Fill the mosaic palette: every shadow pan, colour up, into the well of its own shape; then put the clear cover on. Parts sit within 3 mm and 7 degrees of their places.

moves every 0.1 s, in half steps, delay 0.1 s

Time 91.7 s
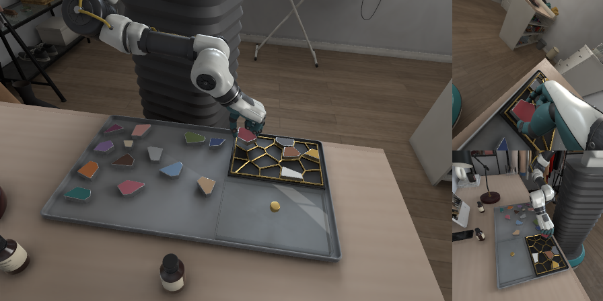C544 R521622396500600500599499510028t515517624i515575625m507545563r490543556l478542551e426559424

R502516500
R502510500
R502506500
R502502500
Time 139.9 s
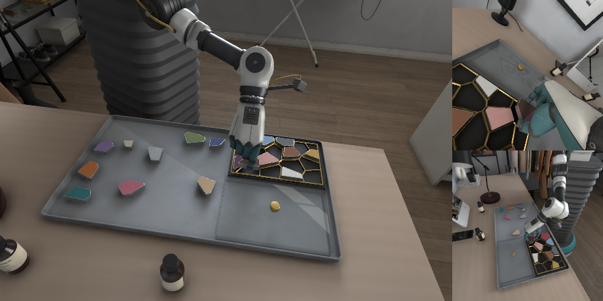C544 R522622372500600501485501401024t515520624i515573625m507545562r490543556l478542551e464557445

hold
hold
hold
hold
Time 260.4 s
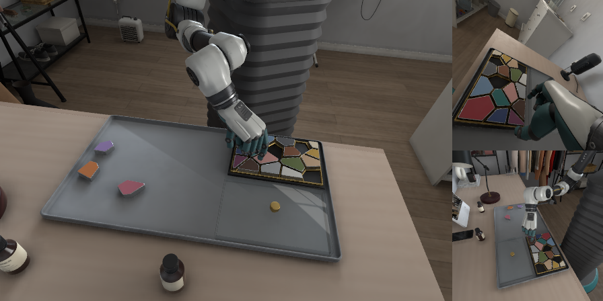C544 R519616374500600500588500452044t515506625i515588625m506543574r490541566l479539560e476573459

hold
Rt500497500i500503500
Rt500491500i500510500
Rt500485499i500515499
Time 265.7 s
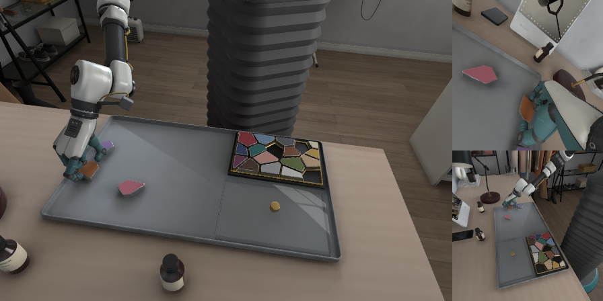C544 R422631368500600500464500407031t516515608i516579608m506543574r490540566l479539560e435547463

hold
Rt500504499i500494499
Rt500500499i500498499
Rt500503499i500496498m500500498r500500498l500500499
Rt500504499m500500497r500500497l501500497
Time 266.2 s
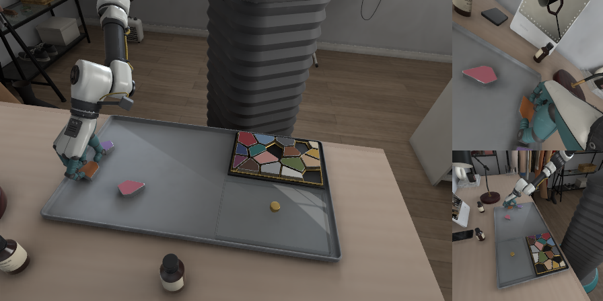C544 R422631368500600500464500407024t516519607i516573608m506543574r490540566l479539560e434546463

Rt500505499i501496499m500500497
Rt500506499i501495499m500500497r500500497l501500497
Ri501494499m500500497r500500497
Ri501493498m500500497l500500498
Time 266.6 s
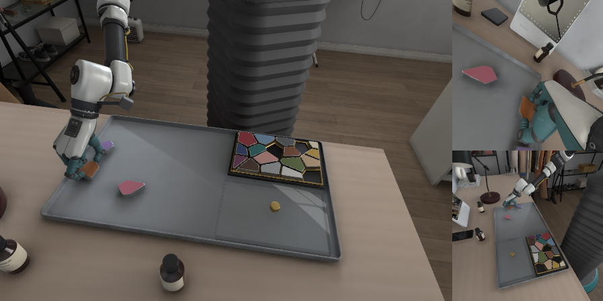C544 R422631368500600500464500407024t516519607i517574607m506543571r490540563l479539557e434547463

Rt501506498m500500497r500500497l500500498
R503492501
R503486501m500500497r500500497l500501498
R502474499
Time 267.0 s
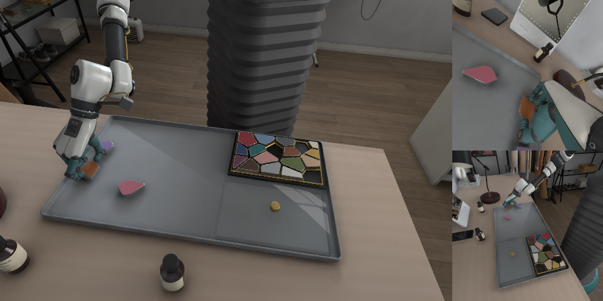C544 R422631368500600500464500407024t516519607i517574608m506544567r491540560l479539554e434546463

R504466500m500500497r499501498l500501498
R519460500498494501500
R539458499498486501500
R564462498500476500500m500501499r500501499l500501499
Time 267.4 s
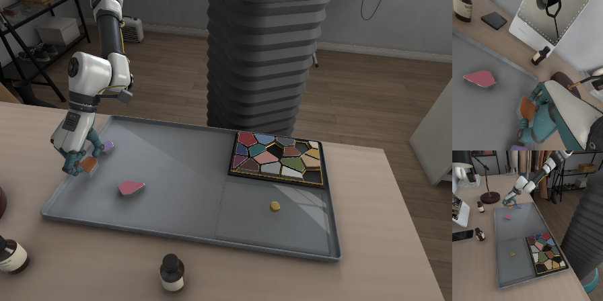C544 R423626368500600500465500406024t517519607i517574608m506544564r490541557l479540552e430541463

R583468499502468499500
R599478498502462499500
R609484499500458500500r500502499
R616490498500456500500
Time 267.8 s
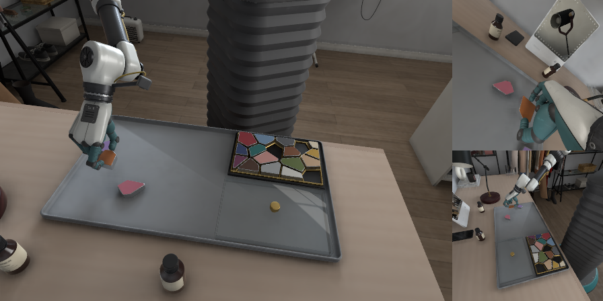C544 R438620368500600500484500401025t517519607i517574608m506544563r490542556l478541551e428537464

R616494498500456500500
R617496497500456500500
R616498498500456500500
R615498496500454500500
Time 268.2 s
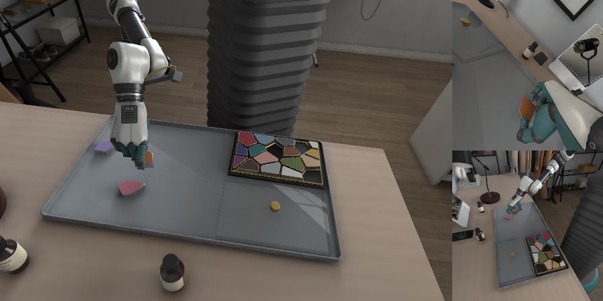C544 R460619367500600500513500401025t517519607i517574608m506545563r490543556l478541551e435548465

R615498496500454500500
R615496496500456500500
R617498497502456499500
R616498498500456500500
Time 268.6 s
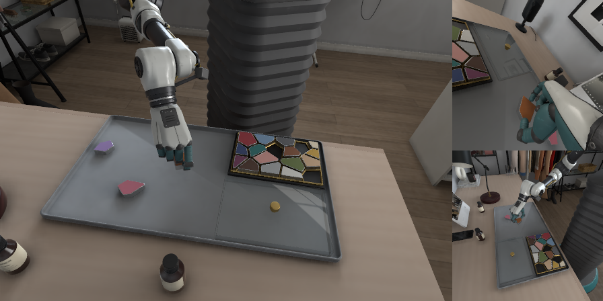C544 R482619366500600499542499409025t517519607i517574608m506545563r490543556l478541551e449560464

R614498499500454500500
R616496498500454500500
R615496496500456500500
R616498498500456500500
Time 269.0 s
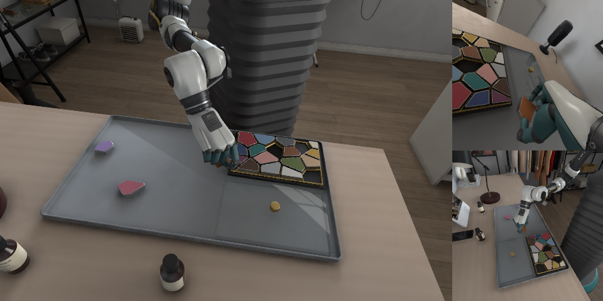C544 R505619366500600500567500426025t517519607i517574608m506545563r490543556l478541551e467570460

R614498499500456500500
R614498499500456500500
R613496497500456500500
R613496497500456500500
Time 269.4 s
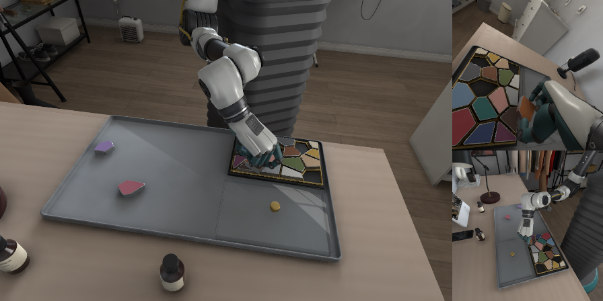C544 R527619365500600499586500449025t517519607i517574608m506545563r490543556l478541551e489575453

R613498497500456500500
R604502498500460500500
R591506499500466500500
R573512500500472500500
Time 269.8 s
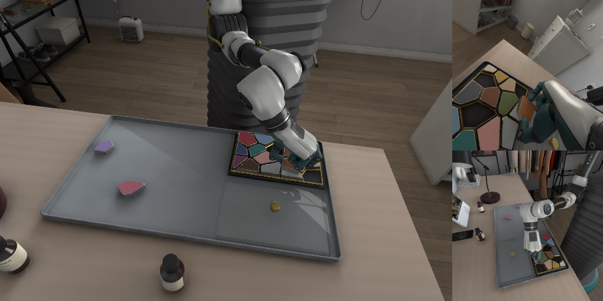C544 R549620365500600500597500476025t517519607i517574608m506545563r490543556l478541551e508573445

R555516502500478500500
R536516502500486500500
R522512501500492500500
R510506501
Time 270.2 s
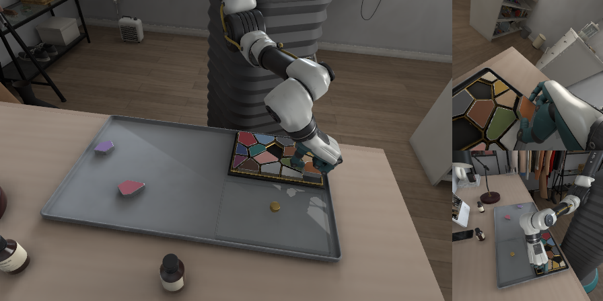C544 R561623364500600500600500492025t517519607i517574608m506545563r490543556l478541551e518569439

hold
hold
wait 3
R499498503
Rt499507498i501494499
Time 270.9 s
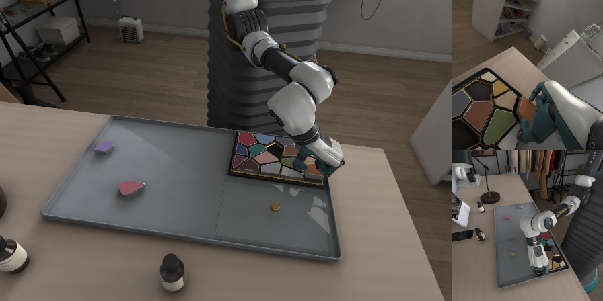C544 R562624364500600500600500494025t517519607i517574608m506545563r490543556l478541551e518568439

hold
hold
R502504503
R505512504
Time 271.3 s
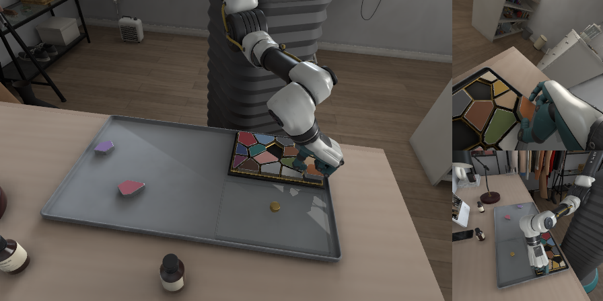C544 R562624364500600500600500494024t516520607i517574608m506545563r490543556l478541551e518568439

R505516504
R504514502
R503508501
R501504502
